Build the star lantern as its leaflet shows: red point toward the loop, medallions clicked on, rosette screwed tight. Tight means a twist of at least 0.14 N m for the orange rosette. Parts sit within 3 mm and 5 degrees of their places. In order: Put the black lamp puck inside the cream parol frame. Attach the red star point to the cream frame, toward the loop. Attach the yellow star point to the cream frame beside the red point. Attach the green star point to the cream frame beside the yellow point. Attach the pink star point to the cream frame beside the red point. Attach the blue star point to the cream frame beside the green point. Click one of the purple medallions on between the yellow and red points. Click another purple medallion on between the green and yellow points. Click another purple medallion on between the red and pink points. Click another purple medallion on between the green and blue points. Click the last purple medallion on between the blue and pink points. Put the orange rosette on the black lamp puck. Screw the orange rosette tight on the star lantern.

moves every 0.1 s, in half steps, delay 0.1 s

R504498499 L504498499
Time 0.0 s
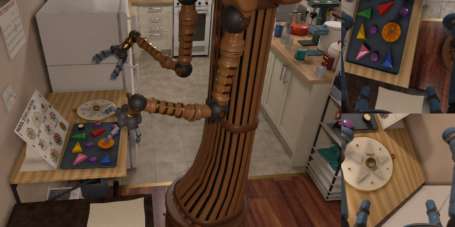C534 R395727731432560457443493582196t500390679i609500679m500609679r391500679e522714700 L440740584464579549560479577195t500610679i610500679m500390679r390500679e560713582

L513498486
L526498468498500501500
L547496444496498501500
L565492420492498500500
L578488406487498499500
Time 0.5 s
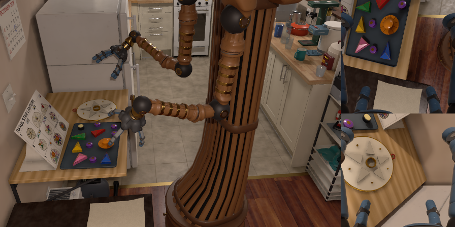C534 R395727731432560457443494582196t500390679i609500679m500609679r391500679e522714700 L447740575464580547559481578195t500610679i610500679m500390679r390500679e562714583

L581482401485498500500
L583478401484496500500
L582472399481496499500
L582470399481496499500
L581468401481496499500
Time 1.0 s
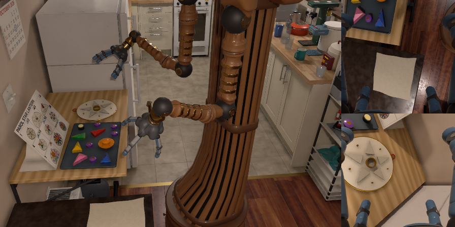C534 R395726731432560457443493582196t500390679i609500679m500609679r391500679e522714700 L468734547461586533557494582195t500610679i610500679m500390679r390500679e569714585

R502498499 L562474425485498498500
L535484459491498498500
L516492481
L509494489496500499500
L509494489
